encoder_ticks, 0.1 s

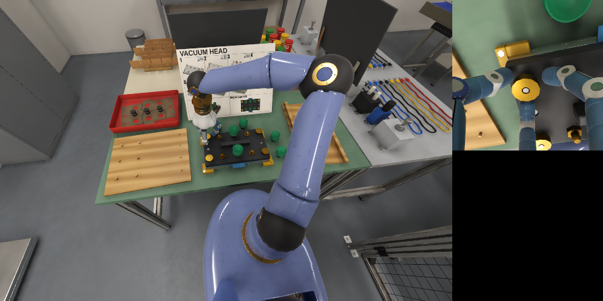R joints 33 45 76 109 -48 67 -166, 456 152 62, 0 0 -100, -68 -74 0, 36, tips 0 -26 146, 22 13 147, -23 13 147. Torso joints 445. Base. Head -9 57. Camera 9 140 635, 53 -8 -84, -15 -99 0
2425,2558,2915,3290,1497,2811,158,36,0,-26,146,22,13,147,-23,13,147,445,0,0,2048,1950,2701

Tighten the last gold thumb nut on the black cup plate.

2423,2562,2918,3288,1492,2816,133,35,0,-26,146,22,13,146,-22,12,147,445,0,0,2048,1951,2699
